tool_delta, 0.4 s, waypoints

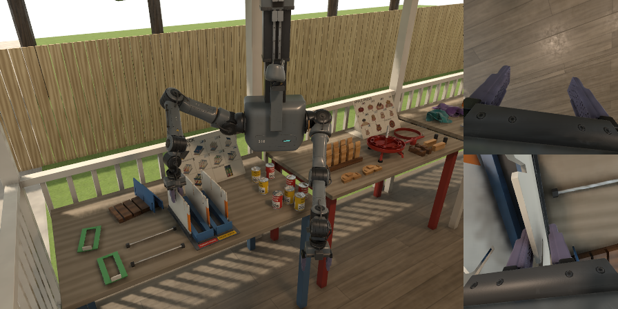R -300 923 1399, 0 100 0, -87 0 -50, 28. L 318 1096 1102, 0 100 0, 100 0 -2, 94. Base. Camera 1872, -2 44 90, 100 4 0

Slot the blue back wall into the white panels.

R491504442500500500500 L500500500 B500500500
